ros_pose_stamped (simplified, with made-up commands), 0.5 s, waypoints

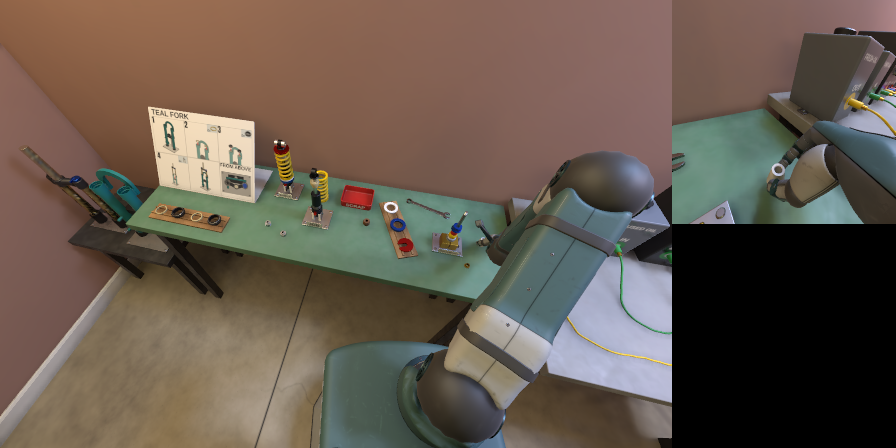R 534 -303 32, 46 18 -87, 36 -93 0, 7, tips 15 32 124, 15 63 125, 7 44 66. Base. Camera 14 176 798, 60 3 -80, 4 -100 0
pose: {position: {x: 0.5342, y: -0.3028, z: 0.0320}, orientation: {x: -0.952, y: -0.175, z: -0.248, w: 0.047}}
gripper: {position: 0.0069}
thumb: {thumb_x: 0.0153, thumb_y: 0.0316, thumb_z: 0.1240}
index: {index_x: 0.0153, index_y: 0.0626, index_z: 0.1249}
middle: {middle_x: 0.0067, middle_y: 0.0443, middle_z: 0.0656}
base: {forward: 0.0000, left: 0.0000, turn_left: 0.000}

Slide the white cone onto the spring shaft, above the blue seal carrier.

pose: {position: {x: 0.5337, y: -0.2731, z: 0.1394}, orientation: {x: -0.947, y: -0.197, z: -0.248, w: 0.051}}
gripper: {position: 0.0000}
thumb: {thumb_x: 0.0154, thumb_y: 0.0411, thumb_z: 0.1213}
index: {index_x: 0.0167, index_y: 0.0528, index_z: 0.1220}
middle: {middle_x: 0.0067, middle_y: 0.0443, middle_z: 0.0632}
